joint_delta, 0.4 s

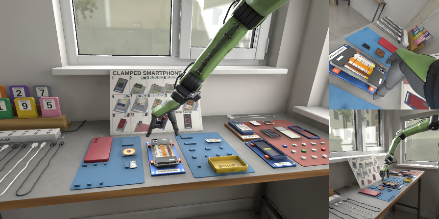R joints -53 75 81 8 76, 275 -554 56, 0 0 -100, 100 -1 0, 68, tips 15 -10 124, 15 103 125, 6 44 75, -10 40 66. Torso joints 778. Base. Camera 383 94 375, -16 -93 -32, -99 17 2

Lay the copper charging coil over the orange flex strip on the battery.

R500523517484521488t500509500i500490501m500500500r500500500 B500500500
